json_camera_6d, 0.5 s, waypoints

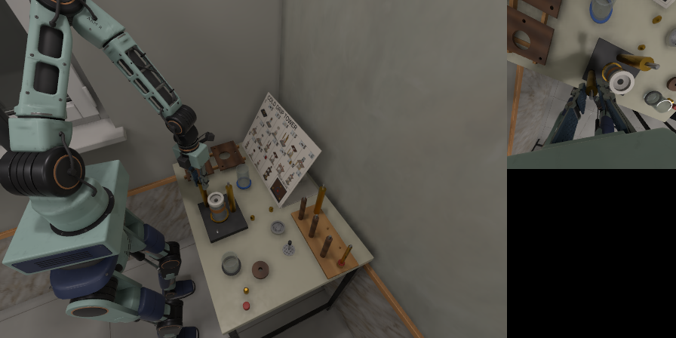R -192 49 914, 4 67 75, 89 32 -34, 24. Base. Camera 874, -4 -67 -74
{"arm": {"position": [-0.192, 0.049, 0.914], "rotation": [0.464, -0.673, 0.576, 0.885, 0.322, -0.336], "gripper": 0.024}, "base": [0.000, 0.000, 0.000]}

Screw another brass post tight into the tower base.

{"arm": {"position": [-0.191, 0.051, 0.915], "rotation": [0.608, -0.608, 0.510, 0.793, 0.433, -0.429], "gripper": 0.014}, "base": [0.000, 0.000, 0.000]}
